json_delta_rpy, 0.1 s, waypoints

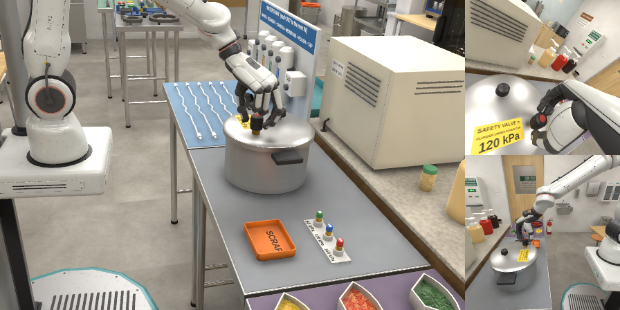R 607 3 223, 1 2 -100, 83 -55 0, 46, tips 21 32 176, 34 100 178, 9 100 178, -14 57 93, -31 56 84. Base. Camera 333 -1186 735, 15 87 -46, 99 -15 5

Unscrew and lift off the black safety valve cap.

{"arm": {"position": {"x": 0.0, "y": 0.5, "z": -0.2}, "rotation": {"roll": -0.2, "pitch": 0.3, "yaw": -29.8}, "thumb": {"thumb_x": 0.1, "thumb_y": 0.2, "thumb_z": 0.2}, "index": {"index_x": -0.2, "index_y": 1.2, "index_z": -0.1}, "middle": {"middle_x": 0.0, "middle_y": -0.1, "middle_z": 0.0}, "ring": {"ring_x": -0.1, "ring_y": 0.8, "ring_z": -1.4}, "little": {"little_x": 0.9, "little_y": 0.2, "little_z": -0.4}}}
